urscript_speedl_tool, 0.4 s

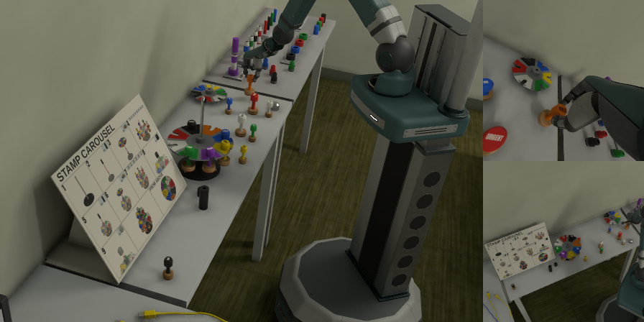R 121 975 2032, 0 100 0, -71 0 70, 12, tips 15 29 124, 15 67 125, 7 43 71. Base. Camera 1071, 5 55 83, 100 -9 0

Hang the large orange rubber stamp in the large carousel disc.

speedl(in_tool([0.183, -0.089, -0.098, 0.00, 0.00, -0.34]), a=5)
rq_move(255)
set_thumb([-0.002, 0.003, 0.000])
set_index([0.000, 0.000, 0.000])
set_middle([0.000, 0.000, -0.007])
set_base([0.000, 0.000, 0.000])
